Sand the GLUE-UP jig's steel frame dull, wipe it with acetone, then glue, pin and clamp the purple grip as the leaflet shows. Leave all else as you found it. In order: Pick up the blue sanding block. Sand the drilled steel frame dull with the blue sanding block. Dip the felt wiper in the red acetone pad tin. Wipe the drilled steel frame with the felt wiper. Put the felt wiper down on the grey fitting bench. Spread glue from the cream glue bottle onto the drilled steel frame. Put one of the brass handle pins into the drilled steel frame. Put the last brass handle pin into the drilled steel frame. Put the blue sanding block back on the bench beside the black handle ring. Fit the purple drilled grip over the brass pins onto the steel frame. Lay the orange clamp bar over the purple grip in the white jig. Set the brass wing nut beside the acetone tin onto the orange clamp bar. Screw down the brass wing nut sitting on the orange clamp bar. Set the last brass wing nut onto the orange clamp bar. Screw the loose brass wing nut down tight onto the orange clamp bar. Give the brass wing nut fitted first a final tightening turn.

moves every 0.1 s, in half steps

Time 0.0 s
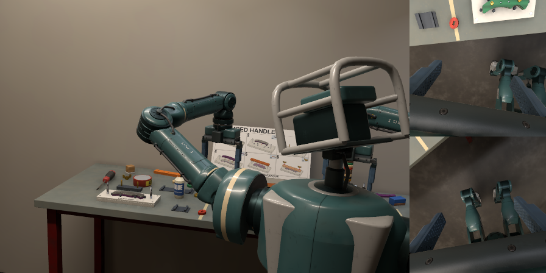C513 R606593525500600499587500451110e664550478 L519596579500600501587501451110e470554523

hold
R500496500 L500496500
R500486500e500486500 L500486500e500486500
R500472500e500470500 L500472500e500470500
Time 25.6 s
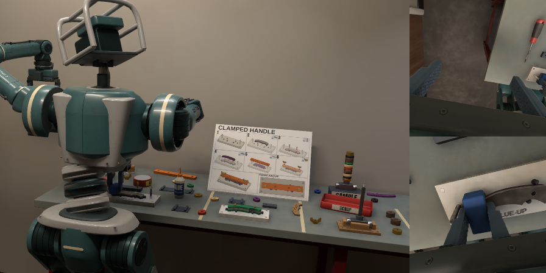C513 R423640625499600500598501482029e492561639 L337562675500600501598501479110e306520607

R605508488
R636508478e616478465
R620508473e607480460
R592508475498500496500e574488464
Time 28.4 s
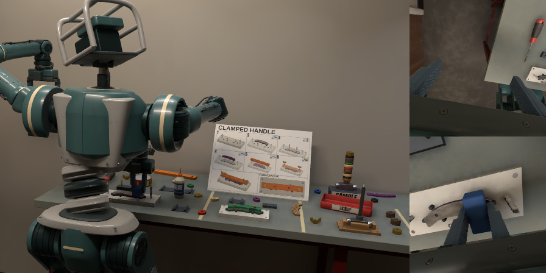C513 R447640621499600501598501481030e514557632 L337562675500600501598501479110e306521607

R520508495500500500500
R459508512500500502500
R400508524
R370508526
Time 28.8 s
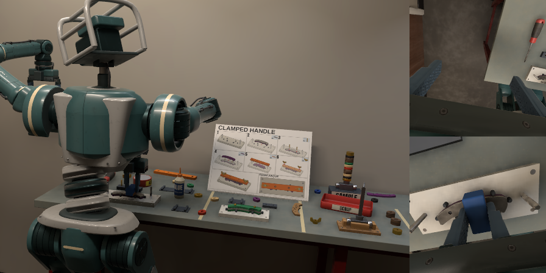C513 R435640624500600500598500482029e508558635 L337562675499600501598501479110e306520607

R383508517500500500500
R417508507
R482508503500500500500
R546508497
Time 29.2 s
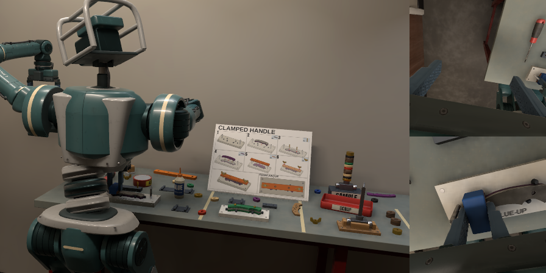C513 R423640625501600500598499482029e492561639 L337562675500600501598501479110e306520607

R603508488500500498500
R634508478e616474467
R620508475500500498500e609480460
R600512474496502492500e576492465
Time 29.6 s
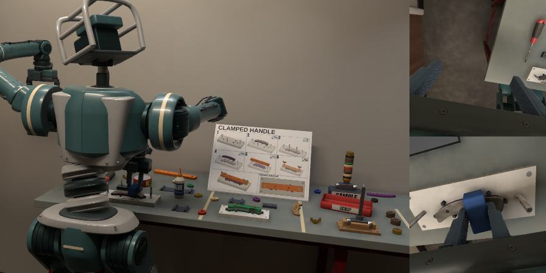C513 R443640622495600502598505482030e514557632 L336562675500600501598500479110e305520607

R553514487495502486500
R488514505497502490500
R408508523
R368508526
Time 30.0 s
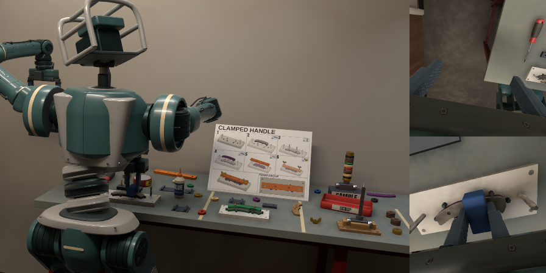C513 R435640624500600500598500482029e508558634 L337562675499600501598501479110e306520607

R379508519500500502500
R419506507500500502500
R484506501500500500500
R544506497500500498500
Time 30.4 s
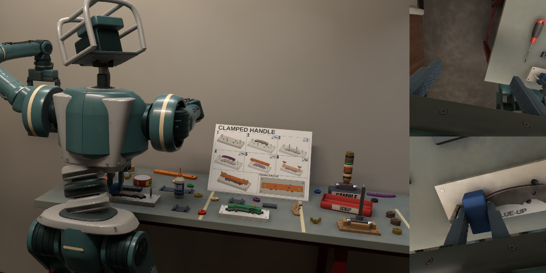C513 R423640625500600500598500482029e492561639 L337562675500600501598501479110e306520607

R603508488
R634508478e620480465
R620508473498500498500e605480460
R582508477498500500500
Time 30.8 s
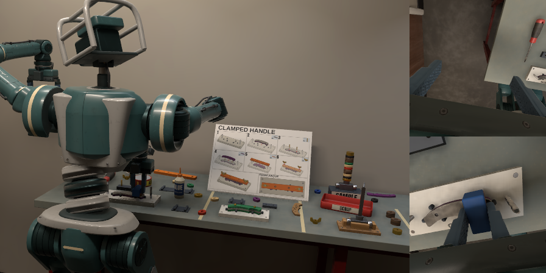C513 R444640622500600500598500482030e514557632 L337562675500600501598501479110e306521607

R520508495500500502500
R459508514
R402508524500500502500
R370508526
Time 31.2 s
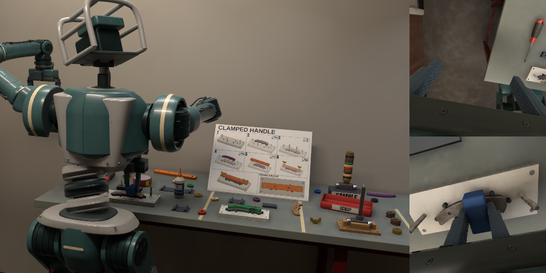C513 R435640624500600500598500482029e508558634 L337562675499600501598501479110e306520607

R381506517500500502500
R415506507500500500500
R482506501500500498500
R546506497
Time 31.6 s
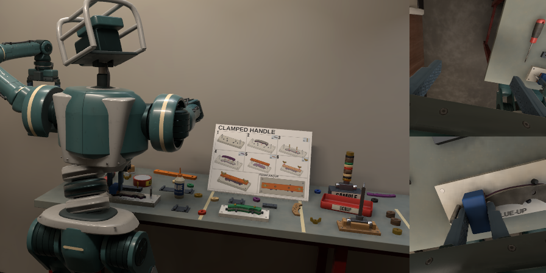C513 R423640625501600500598499482029e492561639 L337562675500600501598501479110e306520607

R603508488500500498500
R634508478e616480467
R620508475498500498500e611482459
R581508479498500500500e578490465
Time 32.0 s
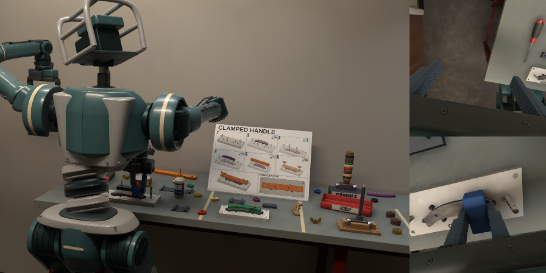C513 R445640622499600500598501482029e514557632 L337562675499600501598501479110e306520607

R520508493500500500500e519500491
R457506511500500502500
R400508524
R370508526
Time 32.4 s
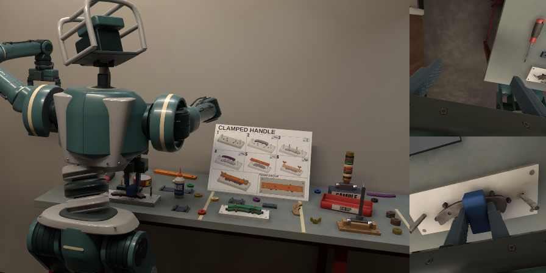C513 R439640623500600500598500481029e508558635 L337562675499600501598501479110e306520607

R381506517500500502500
R415506507500500502500
R482506501
R536506498500500502500
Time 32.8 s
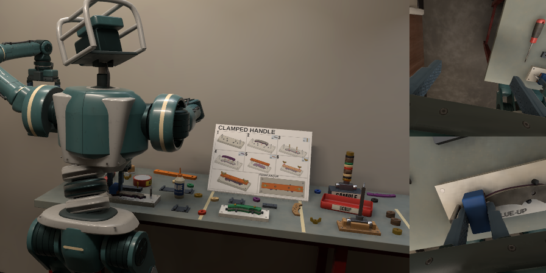C513 R423640625499600500598501482029e493561638 L337562675500600501598501479110e306520607

R542506499
hold
hold
R569508490498500494500
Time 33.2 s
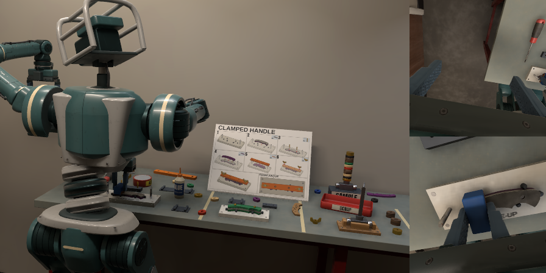C513 R427640625499600500598501482029e497560638 L337562675500600501598500479110e306520607

R626508477
R626506473e609482458
R582506477500500500500e570484466
R518506495
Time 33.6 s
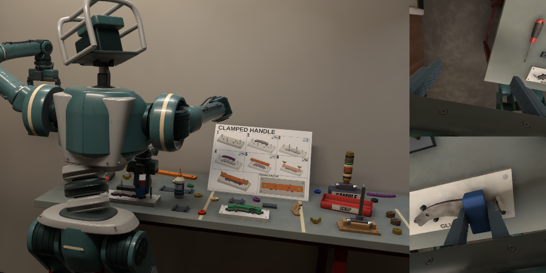C513 R449640620499600501598501482029e518556630 L337562675500600501598501479110e306520607

R457506513500500500500
R400506524500500502500
R370506526
R383506517500500502500
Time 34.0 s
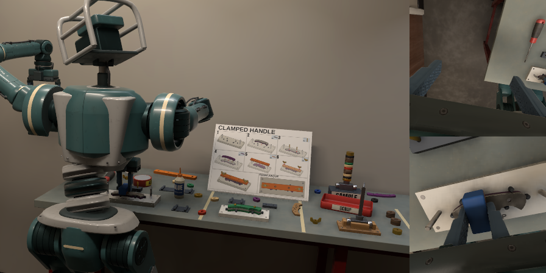C513 R431640625500600500598500482029e501559637 L337562675499600501598501479110e306520607

R417506507500500500500
R482506501
R546506497498500500500
R603506488
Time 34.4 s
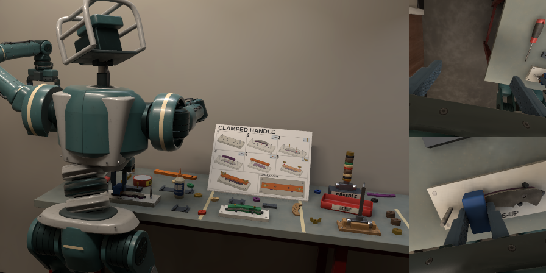C513 R428640625500600500598500482029e496560638 L337562675500600501598501479110e305520607

R631506480
R618506475500502498500
R582506477500500500500e574488464
R516506493500500502500e515498491
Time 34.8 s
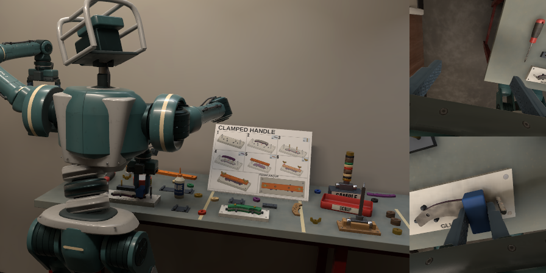C513 R449640620499600501598501482029e518557630 L337562675500600501598500479110e306520607

R457506513e459506522
R402506524
R372506526500500502500
R381506517500500502500
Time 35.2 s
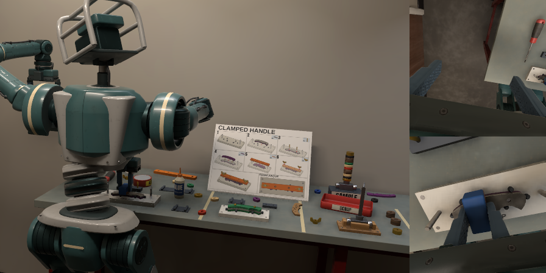C513 R428640625500600500598500482029e501559637 L337562675499600501598501479110e305520607

R415506507500500500500
R484506501500500498500
R546506497
R605506488498500498500
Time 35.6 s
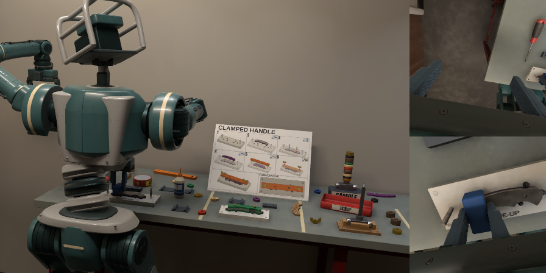C513 R428640625500600500598500482029e495560638 L337562675500600501598501479110e305520607

R636506478
R618506475500500498500
R582506477500500500500
R518506493500500502500
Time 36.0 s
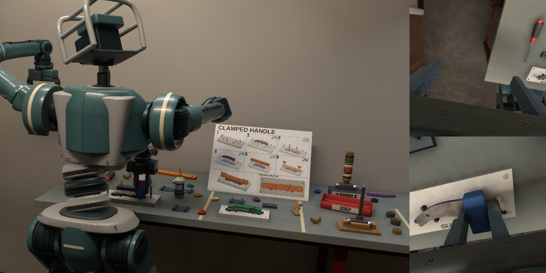C513 R449640620499600501598501482029e518557630 L337562675500600501598501479110e305520607

R459506512500500502500e461506520 Le502500500
R402506524e403514540
R368506528e377520543
R383506517500500502500
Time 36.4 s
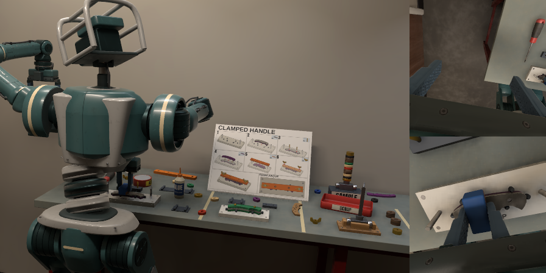C513 R428640625500600500598500482029e501559637 L337562675500600501598501479110e306520607

R417506507500500500500
R484506501500500498500
R546506497
R605506488498500498500
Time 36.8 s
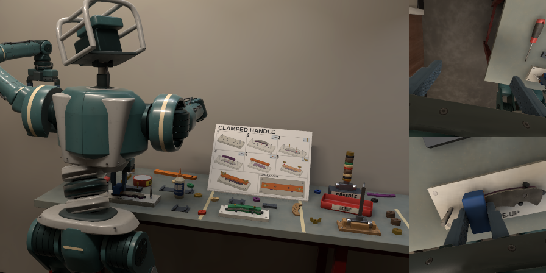C513 R428640625500600500598500482029e495560638 L337562675500600501598500479110e306520607

R633506480
R618506475500500500500
R582506477
R518506495500500500500
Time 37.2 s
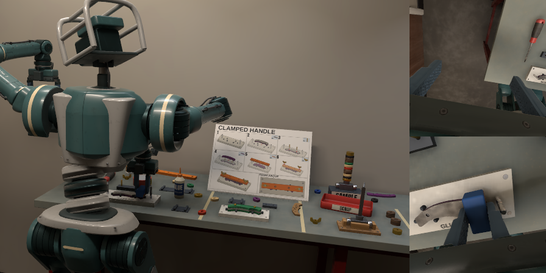C513 R448640621499600500598501482029e518557630 L337562675500600501598501479110e306520607

R457506513500500502500
R400506524
R370506526e377518543
R383506517500500502500
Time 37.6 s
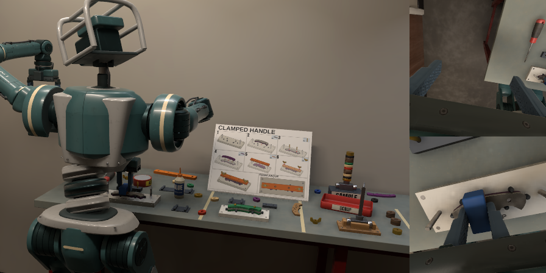C513 R428640625501600500598499482030e501559637 L337562675499600501598501479110e306520607

R415506507500500500500
R482506501500500500500
R548506497
R605506488500500498500
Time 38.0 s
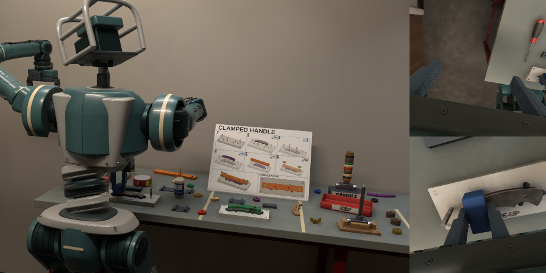C513 R425640625500600500598500482029e495560638 L337562675500600501598501479110e306520607

R636506478
R618506475498500500500
R579506479500500502500
R522506493
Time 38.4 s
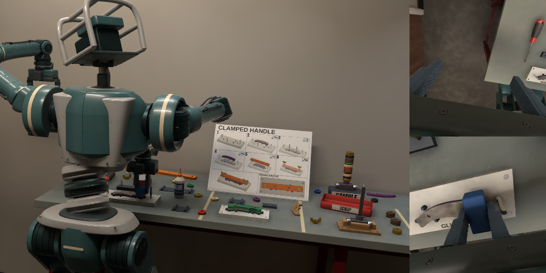C513 R449640621499600501598502482029e518557630 L337562675500600501598501479110e306520607

R459506512500500500500
R402506524
R370506526
R381506517500500502500e384520529
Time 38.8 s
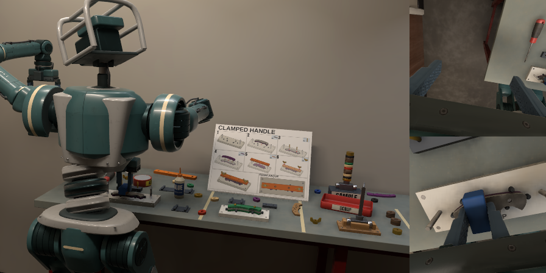C513 R428640625500600500598500482029e501560637 L337562675499600501598501479110e306520607

R417506507500500500500e417512515
R486506501500500500500e486502503
R548506497498500500500
R605506488
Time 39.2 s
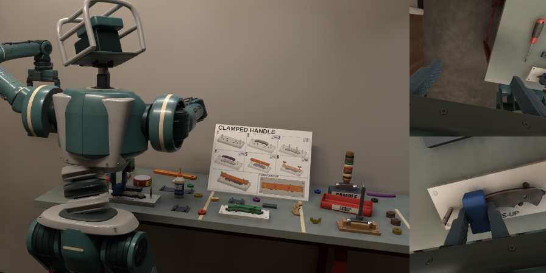C513 R428640625500600500598500482029e495560638 L337562675500600501598500479110e306521607

R634506478
R618506473
R586506477500502498500
R520506495500500502500
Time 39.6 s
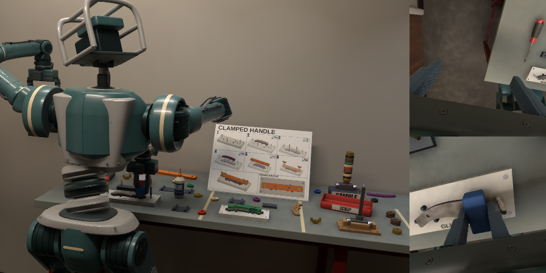C513 R448640621499600501598501482029e518557630 L337562675500600501598501479110e306520607

R457506511500500502500
R400506524
R370506526e377518543
R383506517500500502500
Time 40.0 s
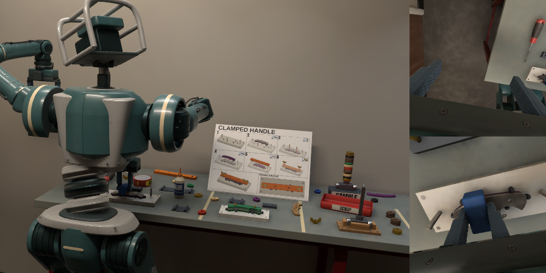C513 R428640625500600500598500482029e501559637 L337562675499600501598501479110e306520607

R417506507500500500500
R484506501500500500500
R548506497498500500500
R605506488498500498500
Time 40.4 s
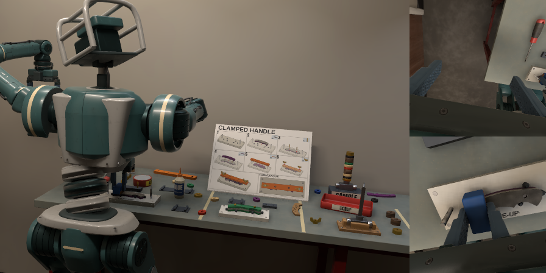C513 R428640625500600500598500482029e496560638 L337562675500600501598501479110e306520607

R634506478
R618506473500500498500
R588508475498500496500
R522506495
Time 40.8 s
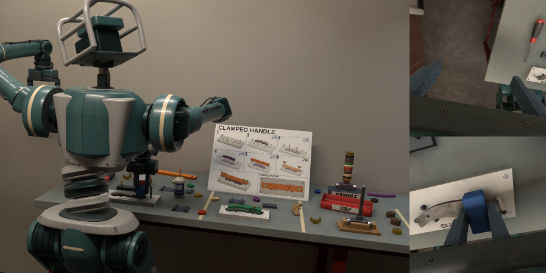C513 R449640620499600500598501482029e518557630 L337562675500600501598501479110e306520607

R467506512
R461506512500500500500
hold
hold
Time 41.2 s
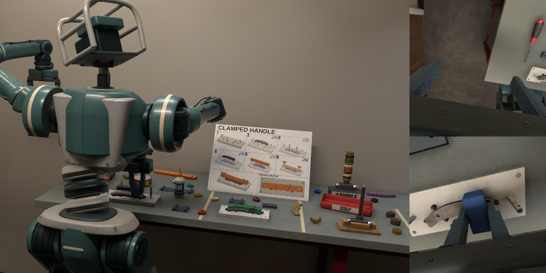C513 R443640622500600500598500482029e513558633 L337562675499600501598501479110e306520607

hold
R437506512500500502500
R380506523500500504500e388518537
R381506517500500502500
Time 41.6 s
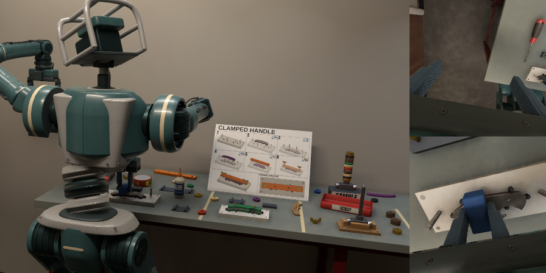C513 R428640625502600500598498482030e500559637 L337562675499600501598501479110e306520607

R417506507500500502500
R484506501500500500500
R546506497
R603506488
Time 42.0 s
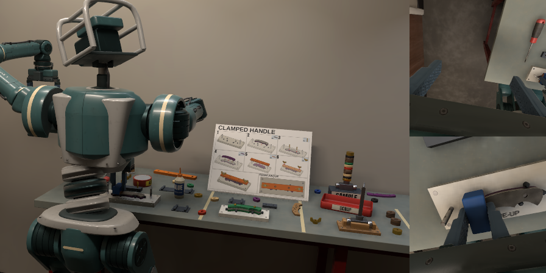C513 R428640625500600500598500482030e495560638 L337562675500600501598500479110e306520607

R636506478
R620506475
R581506479500500500500
R531508492
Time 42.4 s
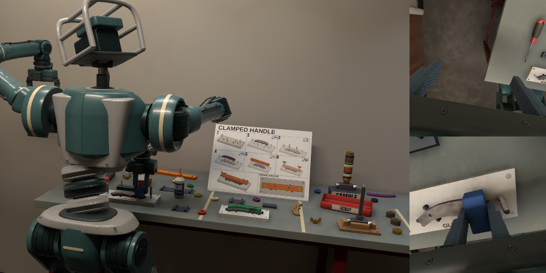C513 R448640621499600501598501482030e518557630 L337562675500600501598500479110e306520607

R465506512500500500500
R402506524
R368506526
R381506517500500502500e384516531
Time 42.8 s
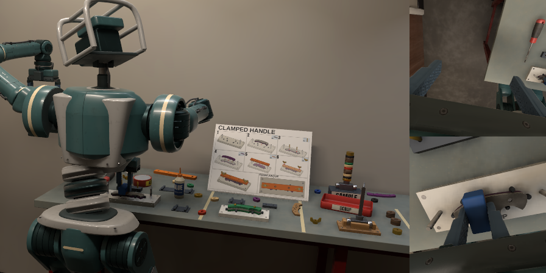C513 R427640625500600500598500482029e501560637 L337562675499600501598501479110e306520607

R419506507498500500500e423508515
R484506501498500500500
R546506497500500500500
R605506488500500498500
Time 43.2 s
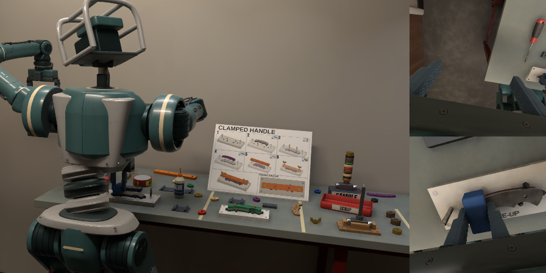C513 R428640625500600500598500482029e495560638 L337562675500600501598501479110e306520607

R634506478
R618506475
R584506477500500500500
R518506495500500502500
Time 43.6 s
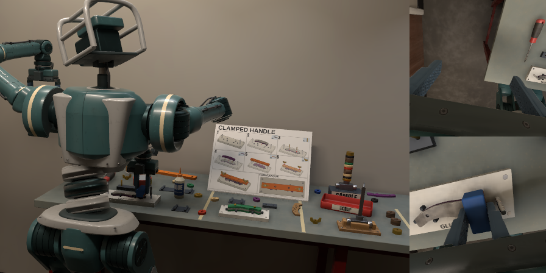C513 R449640620499600501598501482029e518557630 L337562675500600501598501479110e306520607

R455506513500500502500
R400506524
R370506526
R381506517500500502500e384520529
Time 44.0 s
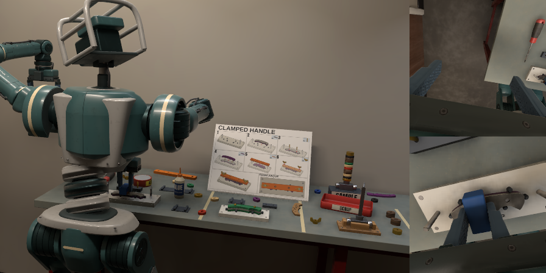C513 R428640625500600500598500482030e501560637 L337562675499600501598501479110e306520607

R411506509500500502500e417512517
R482506501500500500500
R548506495500500500500
R603506488
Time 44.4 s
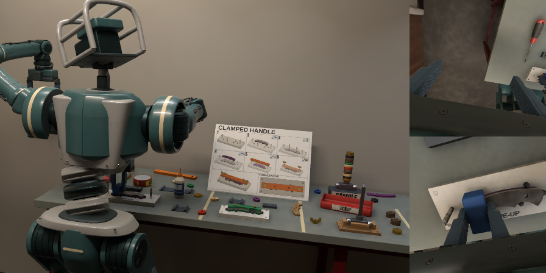C513 R428640625500600500598500482029e495560638 L337562675500600501598501479110e306521607

R636506478
R620506475
R584506477498500500500
R522506493498500500500
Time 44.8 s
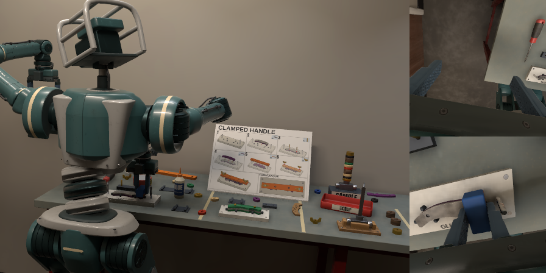C513 R448640621499600500598501482029e518557630 L337562675500600501598501479110e306521607

R457506511500500502500
R400506524e407516543
R368506526e379516545
R383506517500500502500
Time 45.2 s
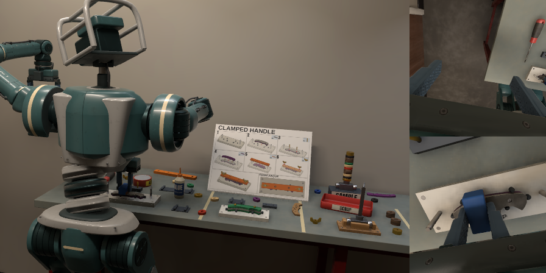C513 R428640625500600500598500482029e501559637 L337562675499600501598501479110e306520607

R417506507500500500500
R484506501500500500500
R546506495498500500500
R605506488498500498500
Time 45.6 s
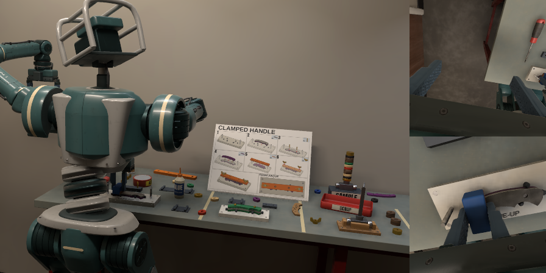C513 R428640625501600500598500482029e495560638 L337562675500600501598500479110e306520607

R636506478
R618506473500500500500
R580506477500500500500
R518506495500500502500
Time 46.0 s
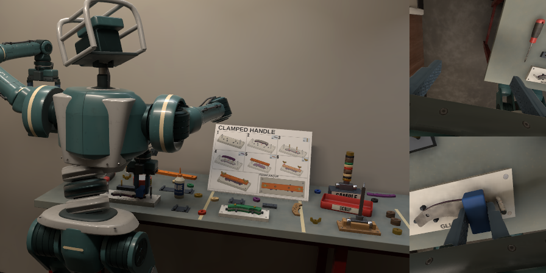C513 R449640620499600501598501482029e518557630 L337562675500600501598501479110e306521607

R457506513
R400506524500500502500
R370506526e381520541
R381506517500500502500
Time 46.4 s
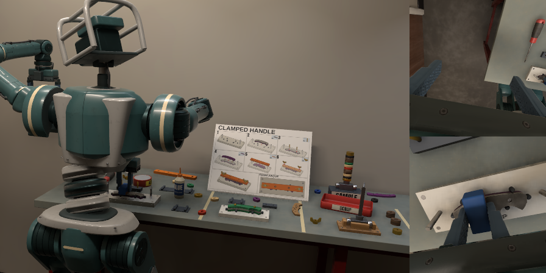C513 R431640625500600500598500482029e501559637 L337562675499600501598501479110e306520607

R419506507498500500500
R484506501498500500500
R546506497500500500500
R605506486500500498500
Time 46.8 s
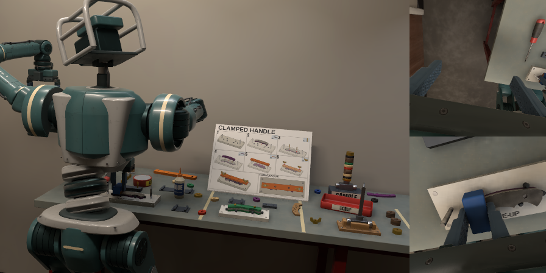C513 R428640625501600500598500482029e495560638 L337562675500600501598500479110e306520607

R634506478
R616506475498500500500
R582506477498500500500
R518506495500502500500
